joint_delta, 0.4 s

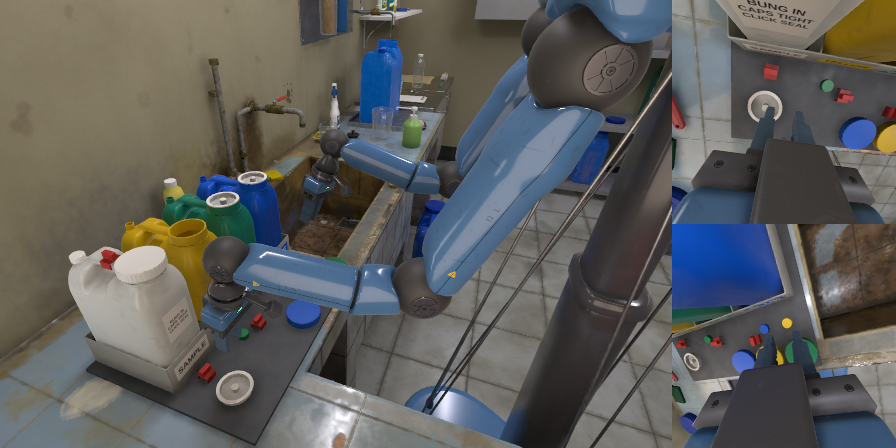R joints -11 16 94 6 -92 21, 570 -111 492, 29 19 -94, -11 -97 -23, 25. L joints 16 16 86 6 -93 -17, 546 310 450, 20 -4 -98, -3 -100 4, 27. Torso joints 826. Base. Camera 148 698 1039, 33 -78 -53, -93 -38 -1

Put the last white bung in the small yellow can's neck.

R500500499500500500500 L536483413492604432500
